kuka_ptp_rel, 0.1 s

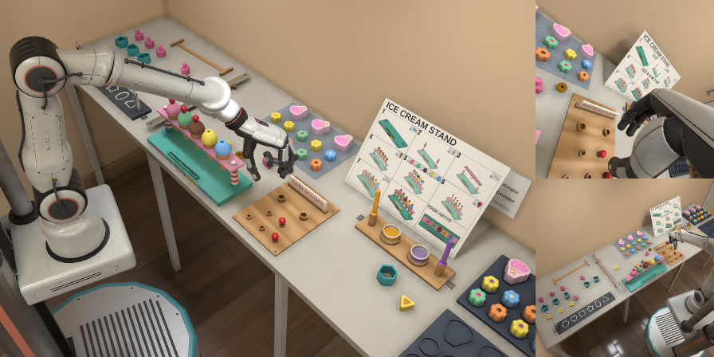R joints 1 3 120 -50 33 29, 606 -78 181, -5 -26 -96, 98 -19 0, 52, tips 21 29 177, 34 103 178, 9 103 178, -14 57 94, -30 55 84. Torso joints 482. Base. Camera 152 -1036 1204, 30 64 -70, 90 -43 0

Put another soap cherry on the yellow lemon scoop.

PTP_REL {A1 1.44, A2 2.28, A3 -0.18, A4 -2.21, A5 -2.11, A6 3.28}
